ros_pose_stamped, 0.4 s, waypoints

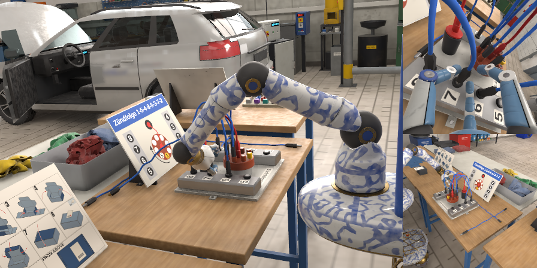R 574 -109 934, 3 -89 -45, -100 -4 0, 34, tips 0 -27 146, 21 12 147, -21 12 147. Base. Camera -21 1236 1496, 40 -87 -30, -91 -39 -9
pose: {position: {x: 0.5742, y: -0.1090, z: 0.9335}, orientation: {x: 0.615, y: -0.591, z: 0.377, w: 0.362}}
gripper: {position: 0.0345}
thumb: {thumb_x: 0.0000, thumb_y: -0.0268, thumb_z: 0.1463}
index: {index_x: 0.0212, index_y: 0.0118, index_z: 0.1469}
middle: {middle_x: -0.0214, middle_y: 0.0122, middle_z: 0.1466}
base: {forward: 0.0000, left: 0.0000, turn_left: 0.000}

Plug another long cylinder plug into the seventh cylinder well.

pose: {position: {x: 0.5775, y: -0.1055, z: 0.9332}, orientation: {x: 0.615, y: -0.591, z: 0.377, w: 0.362}}
gripper: {position: 0.0223}
thumb: {thumb_x: 0.0000, thumb_y: -0.0217, thumb_z: 0.1464}
index: {index_x: 0.0135, index_y: 0.0077, index_z: 0.1470}
middle: {middle_x: -0.0154, middle_y: 0.0086, middle_z: 0.1467}
